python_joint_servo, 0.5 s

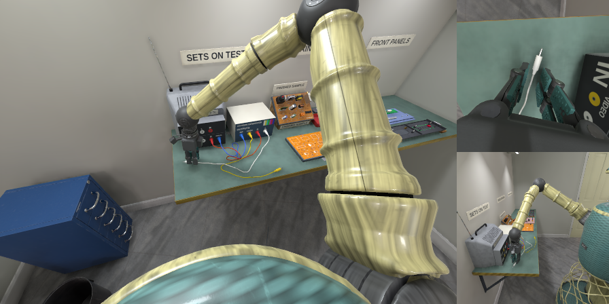R joints 125 20 39 109 -63 -45 -4, 695 -52 33, 2 6 -100, 92 -40 0, 25. Torso joints 543. Camera 127 -28 614, 67 -24 -70, -34 -94 0
arm.servo_j([2.180, 0.352, 0.673, 1.903, -1.091, -0.782, -0.068])
arm.gripper.move(0.025)
torso.move(0.543)

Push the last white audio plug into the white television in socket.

arm.servo_j([2.160, 0.347, 0.666, 1.899, -1.113, -0.765, -0.054])
arm.gripper.move(0.024)
